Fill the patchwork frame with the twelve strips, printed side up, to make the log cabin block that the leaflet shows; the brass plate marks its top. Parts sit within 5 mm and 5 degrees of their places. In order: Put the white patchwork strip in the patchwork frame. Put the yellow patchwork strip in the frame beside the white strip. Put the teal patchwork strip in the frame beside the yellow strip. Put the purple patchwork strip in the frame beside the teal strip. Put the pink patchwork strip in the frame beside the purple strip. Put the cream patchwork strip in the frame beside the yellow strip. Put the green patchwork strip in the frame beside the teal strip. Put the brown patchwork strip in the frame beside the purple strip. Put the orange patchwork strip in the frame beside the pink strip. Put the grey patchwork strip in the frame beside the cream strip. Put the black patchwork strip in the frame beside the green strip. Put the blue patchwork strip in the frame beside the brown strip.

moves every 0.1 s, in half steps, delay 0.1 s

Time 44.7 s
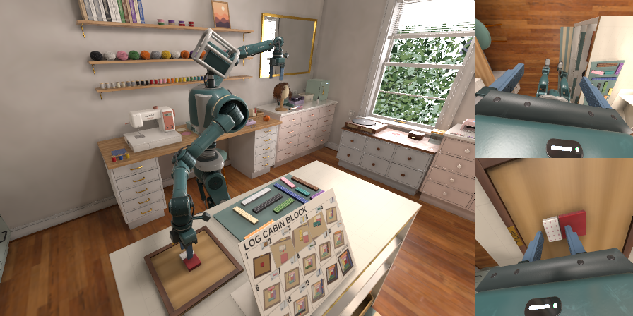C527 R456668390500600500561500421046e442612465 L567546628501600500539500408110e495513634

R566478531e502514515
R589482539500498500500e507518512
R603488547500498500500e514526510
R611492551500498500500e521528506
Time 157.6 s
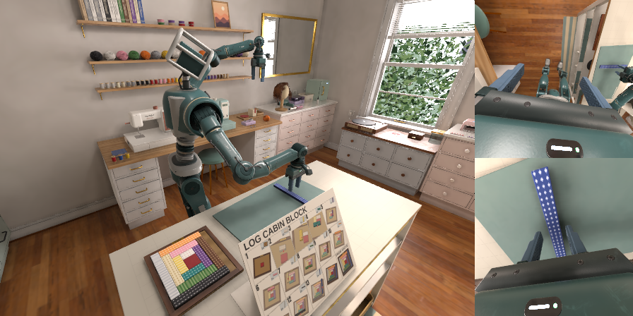C527 R575664481500600500421500439046e508620450 L536546617501600500540500408110e464514622

R502532501
R499526502
R499518502
R500512500
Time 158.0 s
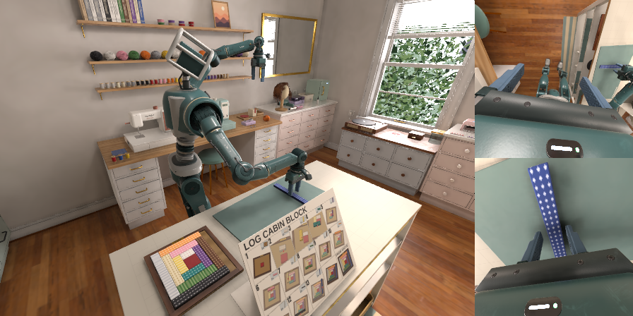C527 R575670482500600500421500439046e507621451 L536547617501600500540500408110e464514622

R501508498
R500506500
hold
R500500500
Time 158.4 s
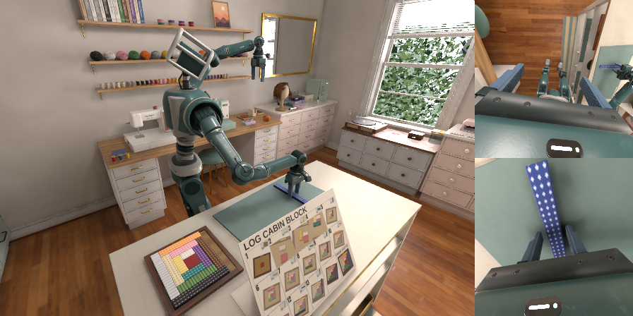C527 R575672481500600500421500439046e507622451 L536546617501600500540500408110e464514622

R500500500500500500477
hold
hold
hold
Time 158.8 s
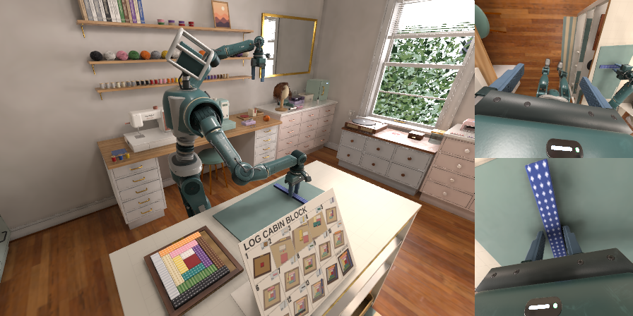C527 R575672482500600500421500439032e507622451 L536546617501600500540500408110e464514622

hold
hold
R500500500500500500493
R500500500500500500504
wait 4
R500488500
R501476498
R497470495
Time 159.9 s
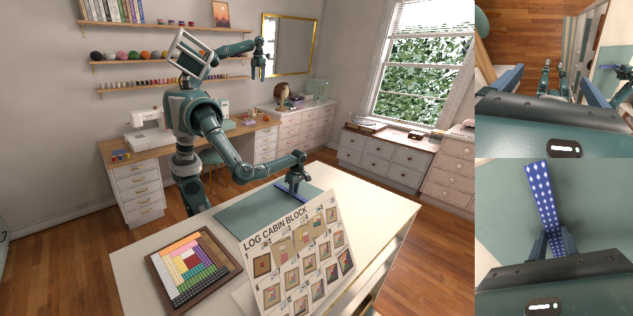C527 R575670481500600500421500439029e507621450 L536547617501600500540500408110e464514622

R490468491
R475472477
R459478460
R438486439502502501500e440482438
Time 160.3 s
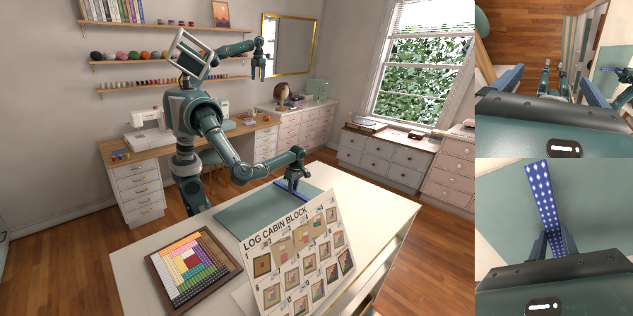C527 R570664477500600500421500439029e503618444 L536547617501600500540500408110e464514622

R423490425e419482432
R413494416e405484437
R410498413e396488449
R405502408e386492461
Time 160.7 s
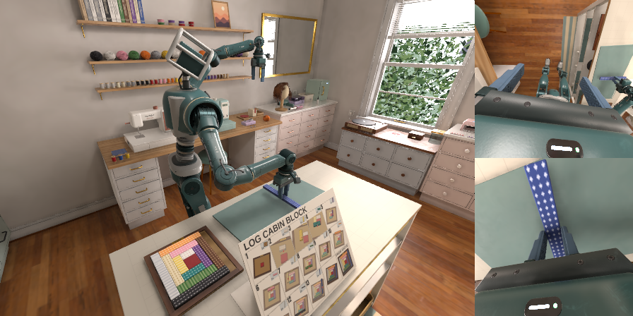C527 R555662463501600501421501439029e489615433 L536547617501600500540500408110e464514622

R402502405e378496475
R398502404e377498489
R398502404
R398502402e385494510
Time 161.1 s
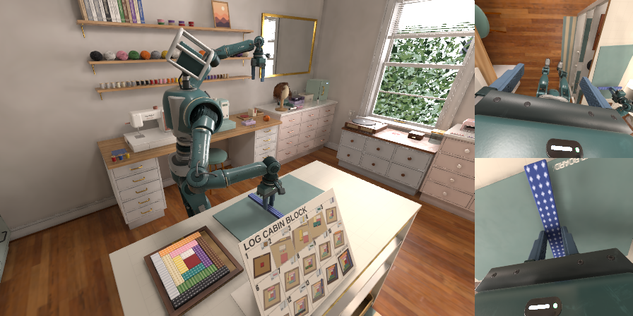C527 R534662443501600501421501439029e463614427 L536546617501600500540500408110e464514622

R398502404e392498522
R398502404499502502500e399492526
R396502403e410484525
R398502404e424498535
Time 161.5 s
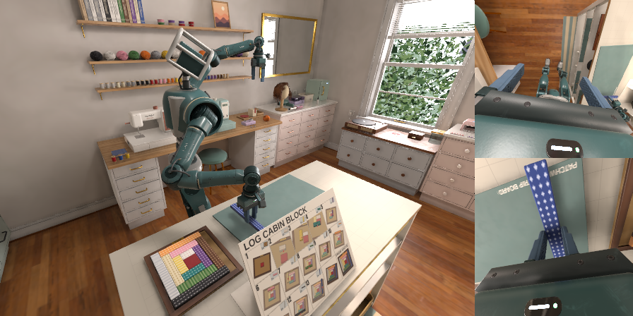C527 R513662423501600501421501439029e440613431 L536546617501600500540500408110e464514622

R399504406e439510541
R407504416e456514540
R420504428e468502525
R437504443e476494512
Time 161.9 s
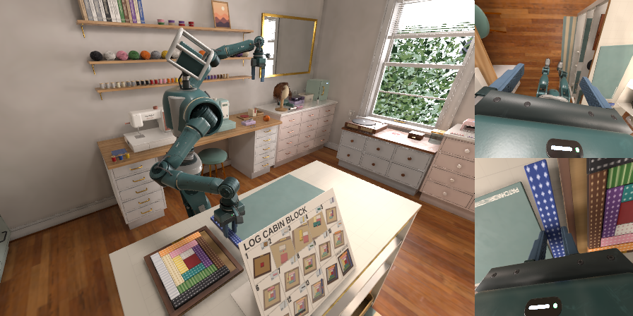C527 R491662402501600501421501439029e425613440 L536546617501600500540500408110e464513622

R454504456e487500509
R469504471e497510512
R481506485e501514511
R492506492e502510507
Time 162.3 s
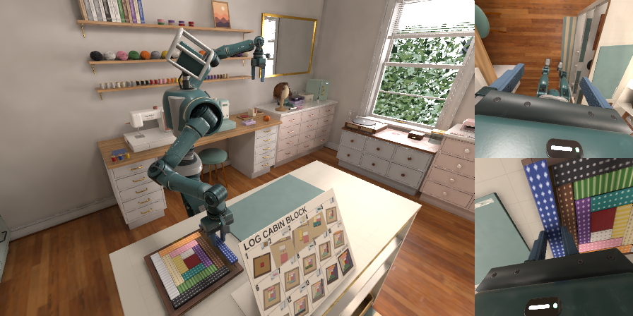C527 R483663395500600500421501439029e424614442 L536546617501600500540500408110e464514622

R497504497
R499502498
R498502499
hold
